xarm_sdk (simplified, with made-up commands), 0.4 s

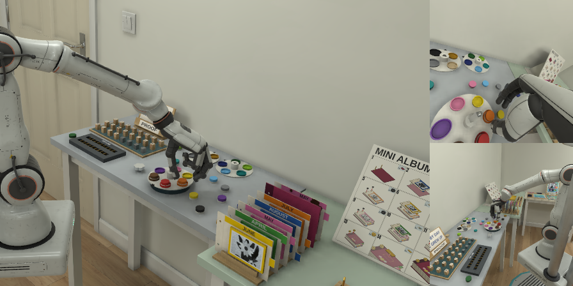R 537 120 871, -1 -1 -100, 100 -7 -1, 41, tips 21 35 177, 34 98 178, 9 98 178, -14 58 88, -31 57 79. Base. Camera 333 -1245 1595, 19 90 -40, 98 -17 8
arm.set_servo_cartesian([537.4, 120.4, 871.3, -179.6, 0.6, 86.3])
arm.set_gripper_position(259)
arm.move_thumb(21.1, 35.4, 176.7)
arm.move_index(34.1, 98.1, 178.1)
arm.move_middle(9.1, 98.2, 177.9)
arm.move_ring(-13.8, 57.7, 87.6)
arm.move_little(-30.6, 56.5, 78.9)
base.move(0.0, 0.0, 0.0)

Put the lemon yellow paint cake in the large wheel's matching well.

arm.set_servo_cartesian([549.4, 102.2, 867.7, -179.9, 0.6, 101.6])
arm.set_gripper_position(261)
arm.move_thumb(21.3, 35.3, 176.7)
arm.move_index(34.0, 98.3, 178.1)
arm.move_middle(9.1, 98.4, 177.9)
arm.move_ring(-13.8, 57.9, 91.6)
arm.move_little(-30.6, 56.4, 81.7)
